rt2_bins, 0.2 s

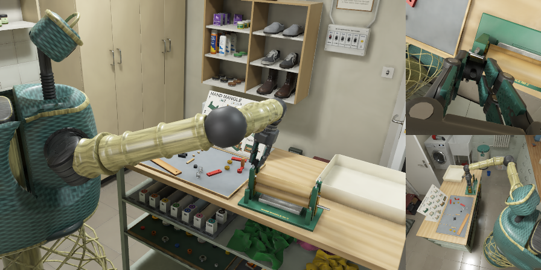R 779 -281 196, -15 13 -98, 49 -85 -18, 28. Base. Camera -106 -1324 908, 46 78 -41, 87 -49 4

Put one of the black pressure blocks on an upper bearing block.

0 128 128 124 128 127 128 212 128 128 128
